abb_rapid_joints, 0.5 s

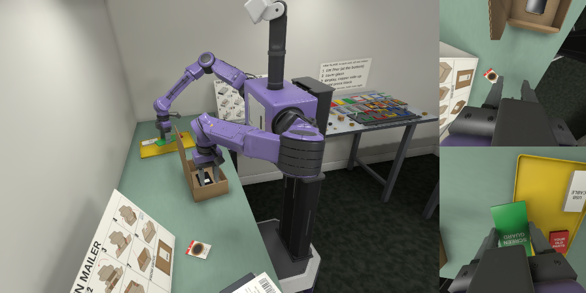R joints 131 49 19 91 -44 -59 9, 537 -399 893, 9 3 -100, 38 -92 1, 65. L joints 130 60 58 132 -46 -96 11, 377 195 1010, 3 0 -100, -99 -11 -3, 40. Torso joints 753. Base. Camera 450 881 1555, -15 -85 -51, -97 22 -7
T_ROB_R: MoveAbsJ [130.8,49.2,19.1,91.1,-43.9,-59.0,9.1], vmax, fine, tool0;
T_ROB_R: g_MoveTo 64.8;
T_ROB_L: MoveAbsJ [130.3,60.2,58.3,132.5,-45.7,-95.8,11.2], vmax, fine, tool0;
T_ROB_L: g_MoveTo 39.9;
Set_torso [753.1];
Set_base [0.0,0.0,0.0];

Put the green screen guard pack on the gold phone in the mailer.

T_ROB_R: MoveAbsJ [153.4,58.2,7.5,123.4,-58.8,-60.8,8.4], vmax, fine, tool0;
T_ROB_R: g_MoveTo 62.1;
T_ROB_L: MoveAbsJ [130.1,60.2,58.2,132.6,-46.1,-95.6,11.2], vmax, fine, tool0;
Set_torso [754.6];
